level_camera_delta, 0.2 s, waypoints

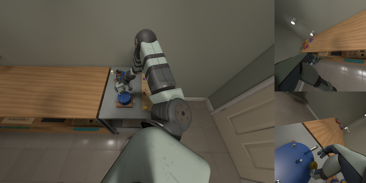R -139 635 447, 1 100 0, -100 1 1, 46, tips 13 10 105, 20 69 105, 5 69 105, -8 34 55. L -533 312 -29, 0 100 0, 81 0 -59, 81, tips 13 10 103, 18 -89 104, 3 -89 105, -11 -90 102. Base. Head -54 55. Camera 734, 0 82 57, 100 0 0

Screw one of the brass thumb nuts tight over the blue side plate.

R500508500500500500499t500501500i500499499m500500500r500500500 L500500500 B500500500
